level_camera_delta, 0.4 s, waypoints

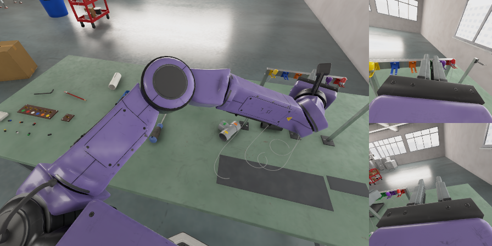R 596 261 335, 25 0 97, 97 0 -25, 30. L 404 293 434, 56 0 83, 83 0 -56, 11. Base. Head 25 50. Camera 615, 0 77 64, 100 0 0

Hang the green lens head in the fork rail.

R500500500 L500502500500500500511 B500500500
